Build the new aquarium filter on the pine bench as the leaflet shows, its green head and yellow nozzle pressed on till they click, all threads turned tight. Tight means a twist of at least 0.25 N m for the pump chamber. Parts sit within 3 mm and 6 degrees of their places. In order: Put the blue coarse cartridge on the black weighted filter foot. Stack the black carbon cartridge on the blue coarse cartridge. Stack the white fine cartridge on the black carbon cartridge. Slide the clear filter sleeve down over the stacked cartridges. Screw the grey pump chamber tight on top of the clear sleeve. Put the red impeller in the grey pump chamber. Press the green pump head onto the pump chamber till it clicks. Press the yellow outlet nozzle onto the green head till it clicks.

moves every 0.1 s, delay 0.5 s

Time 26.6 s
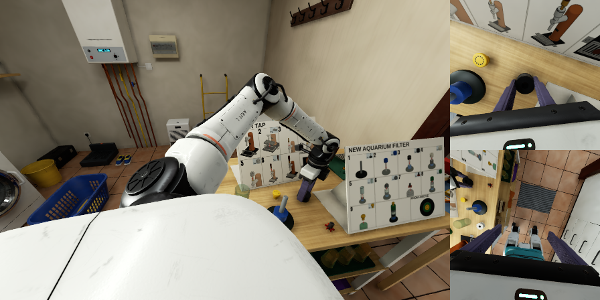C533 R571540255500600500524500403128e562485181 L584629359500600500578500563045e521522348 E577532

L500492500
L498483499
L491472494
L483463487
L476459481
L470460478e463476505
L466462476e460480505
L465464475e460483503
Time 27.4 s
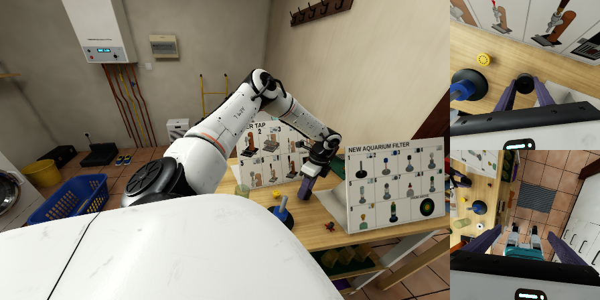C533 R571540255500600500524500403128e562485181 L584624359500600500578500563045e520519349 E577532

L464466473
L463470473
L467481476
L473494480
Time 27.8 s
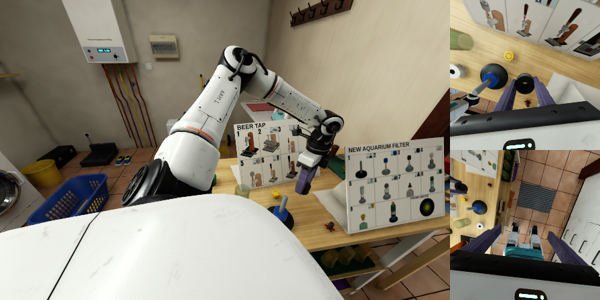C532 R571540255500600500524500403128e562485182 L573606350501600500578499563045e506508351 E577532

L482506488
L492512494
L497509498
hold
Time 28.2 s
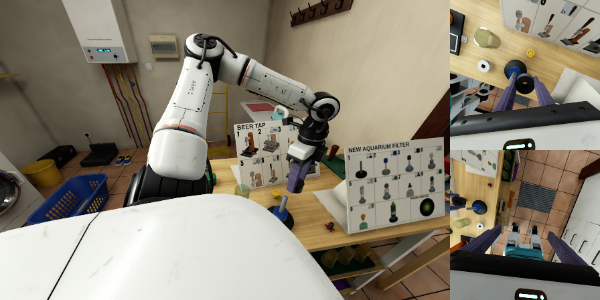C532 R571540255500600500524500403128e562485182 L559593340501600500578499563045e488502352 E577532

hold
hold
hold
hold
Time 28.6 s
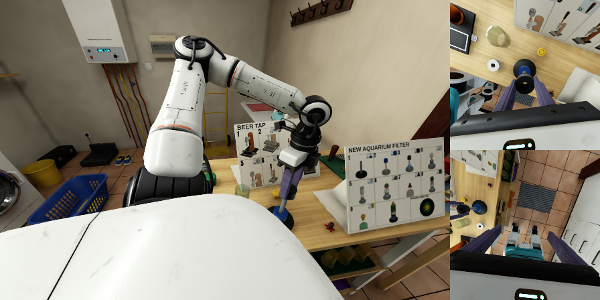C533 R571540255500600500524500403128e562485181 L551594334500600500578500563045e482503352 E577532

hold
L500504500
L500508500
L500510500
L500513500
L500521500
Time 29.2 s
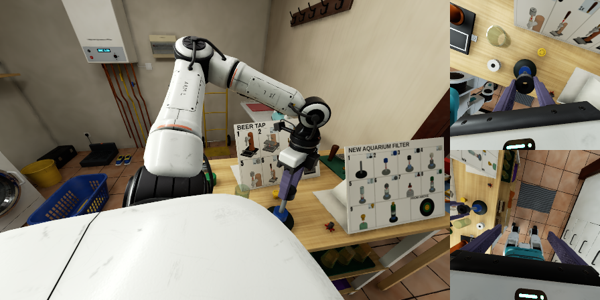C533 R571540255500600500524500403128e562485181 L551595334500600500578500563045e482503352 E577532

L500530500
L500534500
L500532500
L500522500
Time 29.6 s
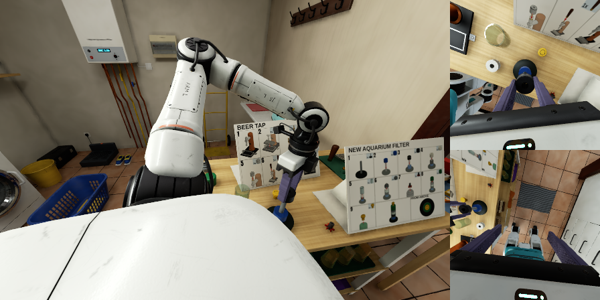C533 R571540255500600500524500403128e562485181 L551599334500600500578500563045e483504353 E577532

L500513500
hold
L500501500
hold
